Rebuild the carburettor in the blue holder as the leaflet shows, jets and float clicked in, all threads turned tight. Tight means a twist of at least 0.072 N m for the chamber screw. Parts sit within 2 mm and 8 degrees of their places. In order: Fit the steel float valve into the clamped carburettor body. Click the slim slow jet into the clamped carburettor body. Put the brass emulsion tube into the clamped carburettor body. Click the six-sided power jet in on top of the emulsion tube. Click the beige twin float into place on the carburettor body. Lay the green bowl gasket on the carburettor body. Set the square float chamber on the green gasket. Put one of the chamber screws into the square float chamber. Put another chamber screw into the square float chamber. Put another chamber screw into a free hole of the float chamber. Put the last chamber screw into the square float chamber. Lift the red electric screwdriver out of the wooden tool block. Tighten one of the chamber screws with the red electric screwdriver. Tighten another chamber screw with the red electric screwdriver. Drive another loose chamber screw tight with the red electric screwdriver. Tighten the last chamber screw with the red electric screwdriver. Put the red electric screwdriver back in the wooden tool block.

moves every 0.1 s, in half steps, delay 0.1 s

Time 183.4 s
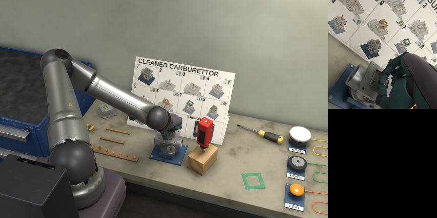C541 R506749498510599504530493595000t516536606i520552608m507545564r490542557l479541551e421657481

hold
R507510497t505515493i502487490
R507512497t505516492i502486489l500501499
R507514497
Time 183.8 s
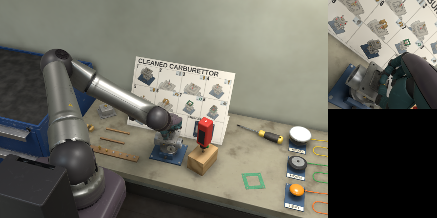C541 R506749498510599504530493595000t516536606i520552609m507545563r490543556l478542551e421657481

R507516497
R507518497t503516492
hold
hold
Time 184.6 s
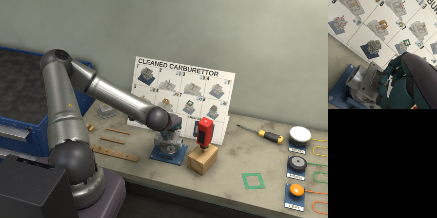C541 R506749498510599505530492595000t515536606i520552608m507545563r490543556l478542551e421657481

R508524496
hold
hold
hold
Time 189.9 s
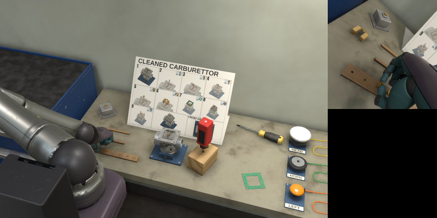C541 R438771502502600504530496595000t517535607i519556609m506543574r490540566l479539559e375660447

Rt501503498i500497498m500500497r500500497l500500498
R501488498i500498498
R504470498t501504499i501497499m500500497r500500497l501500497
R521448498m500500497r500500497e518446506
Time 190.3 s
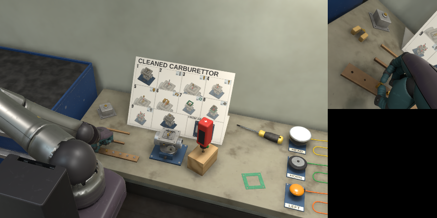C541 R438771502502600504530496595000t518535606i519554607m507543571r490540564l479539557e375658447

R551430498t500504499m500500497l501501498e536434521
R585424495i500496498m500500497r500500497l500500498e554434542
R611424494t500504498m500500497l500500498e571442559
R628432494m500500497r500501498l500501498e583452570
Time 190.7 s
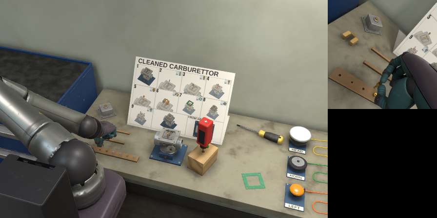C541 R446761502502600504530496595000t518536606i519554608m507543567r490540560l479540554e382648452

R636438493499500502500e592462574
R640444490m500501499r500501499l500501499e599472574
R642448492e606476572
R642450492r500501499e608482566
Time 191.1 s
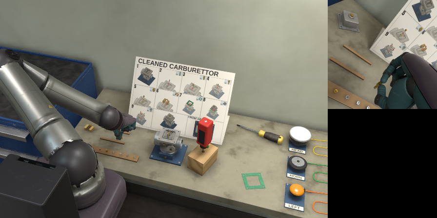C541 R464752502501600504530496595000t518536606i519554608m507544565r490541559l478541553e393644461

R644454493e613486562
R645458491e615490556
R645460491e617496550
R632472492
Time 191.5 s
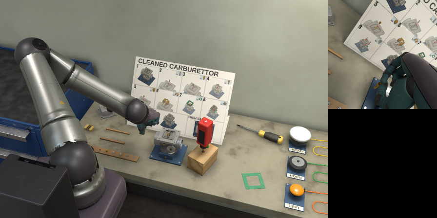C541 R490744501501600503530496595000t518536606i519554608m507544565r490541558l478541553e416641474

R612486492
R579498493
R545502496
hold
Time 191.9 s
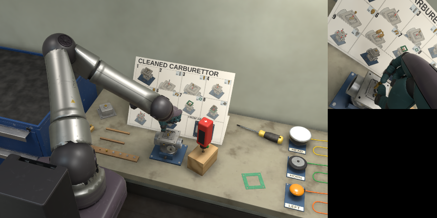C541 R507741500501600503530497595000t518536606i519554608m507544565r490541558l478541553e429643478

R505500496
hold
hold
R501502498503500502500
R502506497509500511500
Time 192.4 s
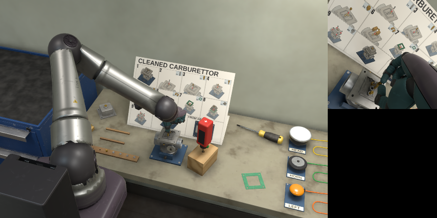C541 R508742500501600504530496595000t518536606i519554608m507544565r490541558l478541553e430643478

R502510497511500515500
R505510496509500514500
hold
R501504498
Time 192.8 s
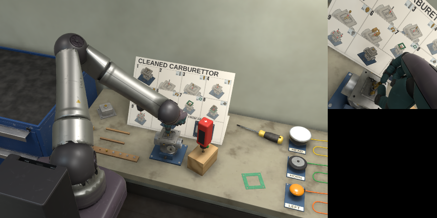C541 R508743500495600508530494595000t518536606i519554608m507544565r490541558l478541553e435643479

R500502497
R500504497
hold
R502504497
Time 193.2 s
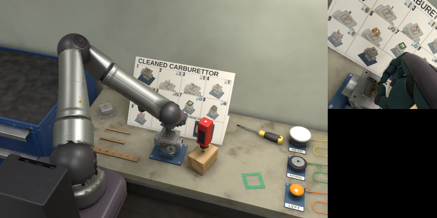C541 R508744500493599509530494595000t518536606i519554608m507544565r490541558l478541553e436644480

hold
R501504498
hold
R500504497e498508503
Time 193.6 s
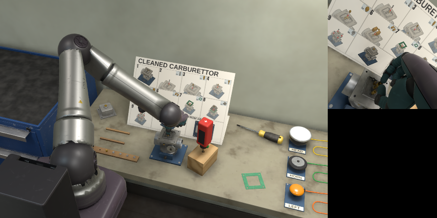C541 R508744500493599509530494595000t518536606i519554608m507544565r490541558l478541553e437644480

R500504497e498508503
R500506497e496514505
R501510498e502510504
R501512498e501514506
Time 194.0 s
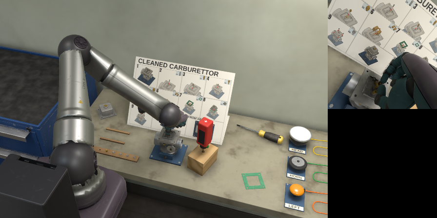C541 R508745500493599509530494595000t518536606i519554608m507544565r490541558l478541553e436646481

R501512498e504512505
R500512497
R500510497
R500508497
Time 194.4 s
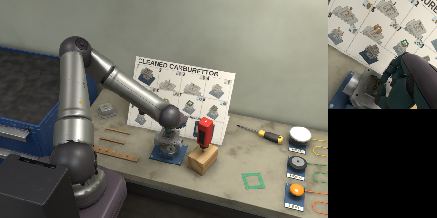C541 R508747500493599509530494595000t518536606i519554608m507544565r490541558l478541553e437647481

R501498498
hold
hold
R500498497
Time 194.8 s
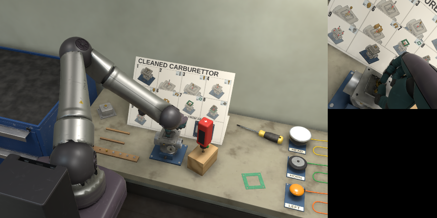C541 R508747500493599509530494595000t518536606i519555608m507544565r490541558l478541553e437647481

hold
hold
Ri501497499r500501499
Rt500501499i500499499
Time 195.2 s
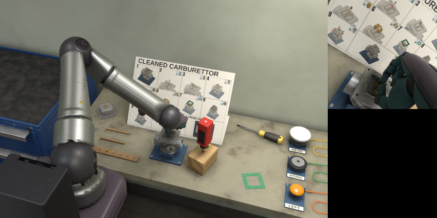C541 R508747500493599509530494595000t518536606i519555608m507544565r490541558l478541553e437647481

Rt500499500i500501500r500499500
Rt500497500i499503500r500499501
Rt500495500i499505500
Rt500497501i499506500m500500502r500500502l500500502
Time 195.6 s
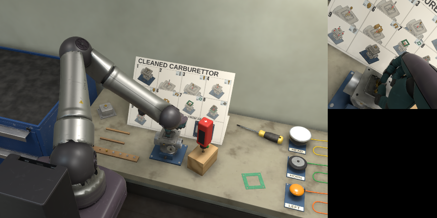C541 R508747500493599509530494595001t518534606i518557608m507544565r490541558l478541553e437647481

Rm500500506l500500503
Rm500499507r500500502l500499503
Rr500500502
Rl500500502
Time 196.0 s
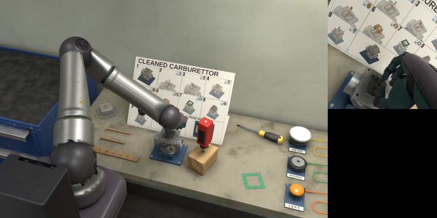C541 R508747500493599509530494595005t518532606i518562608m507543571r490541560l478540556e437647481

Rr500500502
R495488496500502500500r500500502l501500501
R485476497500504500500r500500502
R455484497500512497500l500499501
R421504497500518497500m500500501r500500502e407484475
